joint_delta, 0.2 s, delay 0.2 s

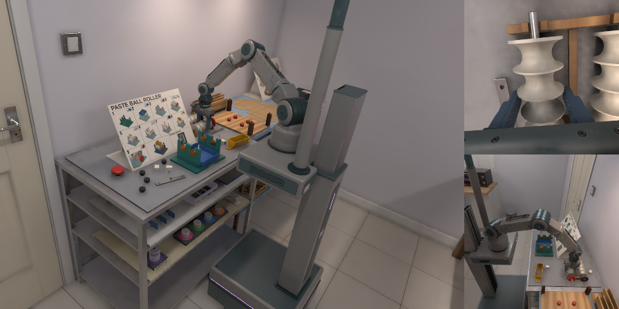R joints 24 59 19 86 -26 40 -83, 629 -117 43, 0 0 -100, 100 0 0, 59. Torso joints 595. Base. Camera -427 1211 804, 47 -74 -48, -80 -58 12

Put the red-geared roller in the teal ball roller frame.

R500499500500500501500443 B500500500
